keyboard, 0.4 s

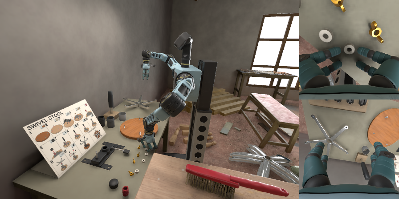R -30 280 1439, 0 100 0, -8 0 -100, 112, tips 19 -66 131, 19 66 131, -19 66 131, -19 -66 131. L 6 676 847, 0 100 0, -58 0 81, 31, tips 19 24 109, 19 -23 109, -19 -23 109, -19 24 109. Base. Camera 670, 1 34 94, 100 -2 0

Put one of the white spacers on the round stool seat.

L> x9 thumb 0 -5 -1 index 0 5 0 middle 0 5 0 ring 0 -6 0
